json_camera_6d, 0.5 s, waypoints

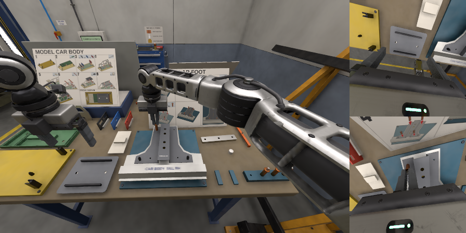R -86 23 524, 0 78 63, 100 -1 2, 6. L -310 76 351, 0 78 63, 100 0 0, 110. Base. Head 0 39. Camera 446, 0 -78 -63
{"right": {"position": [-0.086, 0.023, 0.524], "rotation": [-0.019, -0.630, 0.776, 1.000, -0.010, 0.016], "gripper": 0.006}, "left": {"position": [-0.310, 0.076, 0.351], "rotation": [0.000, -0.627, 0.779, 1.000, 0.000, 0.000], "gripper": 0.110}, "base": [0.000, 0.000, 0.000], "head": [0.001, 0.680]}

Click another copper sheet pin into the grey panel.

{"right": {"position": [-0.084, 0.010, 0.512], "rotation": [-0.018, -0.630, 0.776, 1.000, -0.009, 0.016], "gripper": 0.020}, "left": {"position": [-0.310, 0.077, 0.350], "rotation": [0.000, -0.628, 0.779, 1.000, 0.000, 0.000], "gripper": 0.110}, "base": [0.000, 0.000, 0.000], "head": [0.001, 0.680]}
